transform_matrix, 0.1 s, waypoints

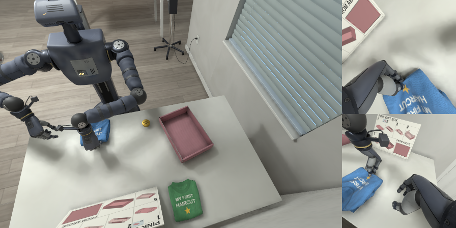R 445 -204 869, -1 42 -91, 100 9 3, 15, tips 14 26 124, 15 68 125, 7 44 74, -10 40 66, -21 39 59. L 524 -29 806, -39 3 -92, -92 8 39, 0, tips 15 -37 125, 21 -50 126, 5 -49 126, -12 -47 122, -28 -49 109. Base. Camera 955 269 1677, -50 18 -85, 27 96 5
right matrix: -0.091 0.996 -0.006 0.445 0.902 0.085 0.423 -0.204 0.422 0.033 -0.906 0.869; gripper: 0.015; thumb: 0.014 0.026 0.124; index: 0.015 0.068 0.125; middle: 0.007 0.044 0.074; ring: -0.010 0.040 0.066; little: -0.021 0.039 0.059
left matrix: -0.082 -0.916 -0.392 0.524 -0.997 0.075 0.034 -0.029 -0.002 0.393 -0.919 0.806; gripper: 0.000; thumb: 0.015 -0.037 0.125; index: 0.021 -0.050 0.126; middle: 0.005 -0.049 0.126; ring: -0.012 -0.047 0.122; little: -0.028 -0.049 0.109
base: 0.000 0.000 0.000

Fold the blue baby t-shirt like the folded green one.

right matrix: -0.091 0.996 -0.005 0.445 0.902 0.085 0.423 -0.204 0.422 0.034 -0.906 0.869; thumb: 0.015 0.025 0.125; index: 0.015 0.067 0.125; middle: 0.007 0.044 0.075; little: -0.021 0.039 0.060
left matrix: -0.084 -0.944 -0.318 0.523 -0.996 0.081 0.024 -0.028 0.003 0.319 -0.948 0.827; thumb: 0.019 -0.068 0.110; index: 0.019 -0.033 0.118; middle: 0.005 -0.041 0.121
